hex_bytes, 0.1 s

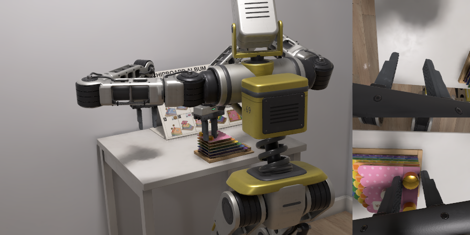R 93 560 1621, 0 100 0, -77 0 -64, 31. L -132 509 1631, 0 100 1, 95 0 31, 40. Base. Camera 653, -2 29 96, 100 5 0

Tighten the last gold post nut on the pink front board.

8048058027F07EC578B8B800800800800800800A26800800800
